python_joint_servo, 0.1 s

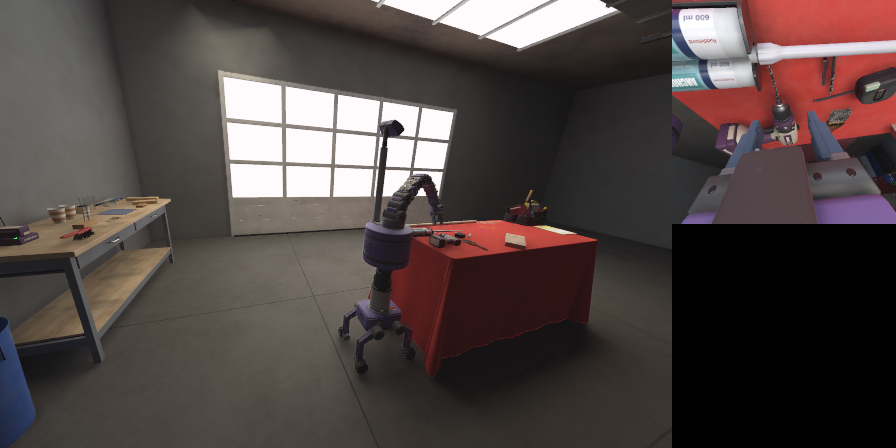R joints -21 19 -5 15 -20 26 -57, 600 154 123, 2 -45 -89, 100 4 0, 64. Torso joints 172. Base. Camera -896 -1333 624, 33 90 -28, 94 -33 5
arm.servo_j([-0.372, 0.337, -0.080, 0.254, -0.345, 0.446, -0.996])
arm.gripper.move(0.064)
torso.move(0.172)
base.move(0.000, 0.000, 0.000)

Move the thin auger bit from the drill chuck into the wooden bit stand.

arm.servo_j([-0.339, 0.337, -0.078, 0.281, -0.367, 0.408, -0.981])
